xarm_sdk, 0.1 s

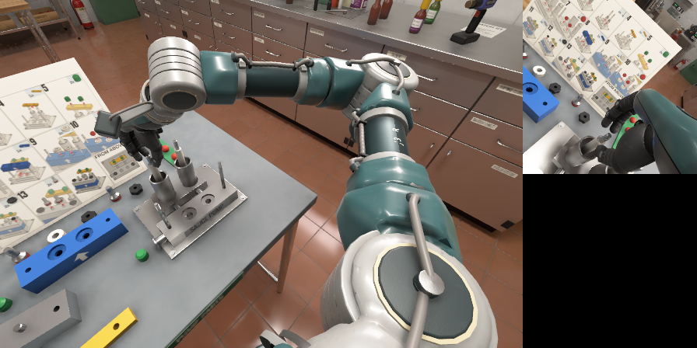R 507 -154 1009, 6 7 -100, 97 24 8, 24, tips 15 27 124, 23 67 126, 6 66 125, -10 40 66, -22 39 59. Base. Head -47 49. Camera 107 -61 1347, 45 -48 -75, -73 -69 0
arm.set_servo_cartesian([506.6, -153.9, 1008.8, 175.7, -3.0, 104.2])
arm.set_gripper_position(217)
arm.move_thumb(15.2, 27.0, 124.5)
arm.move_index(23.2, 66.5, 125.5)
arm.move_middle(5.8, 66.4, 125.1)
arm.move_ring(-9.9, 40.2, 66.1)
arm.move_little(-21.6, 39.1, 59.5)
base.move(0.0, 0.0, 0.0)
head.move(-46.7, 48.5)

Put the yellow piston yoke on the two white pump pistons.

arm.set_servo_cartesian([506.5, -153.8, 1008.6, 175.7, -3.0, 104.2])
arm.set_gripper_position(245)
arm.move_thumb(14.7, 22.0, 125.0)
arm.move_index(23.2, 73.0, 126.5)
arm.move_middle(5.8, 62.4, 123.1)
arm.move_ring(-9.9, 40.3, 65.9)
arm.move_little(-21.4, 39.2, 59.3)
